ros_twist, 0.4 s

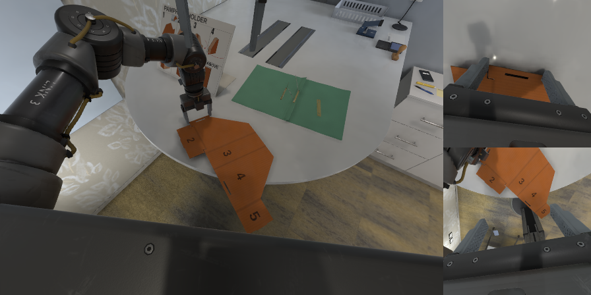R 456 47 1463, 0 0 -100, 0 -100 0, 110. L 617 164 1075, -1 0 -100, 54 -84 -1, 94. Base. Head 6 57. Camera 120 9 1618, 54 6 -84, 11 -99 0

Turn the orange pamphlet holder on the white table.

right_twist: {linear: {x: 0.000, y: 0.000, z: 0.000}, angular: {x: 0.00, y: 0.00, z: 0.00}}
right_gripper: {position: 0.110}
left_twist: {linear: {x: 0.077, y: -0.082, z: 0.000}, angular: {x: 0.00, y: -0.01, z: -0.94}}
left_gripper: {position: 0.090}
cmd_vel: {linear: {x: 0.000, y: 0.000}, angular: {z: 0.000}}
head: {pan: 0.00, tilt: 0.00}
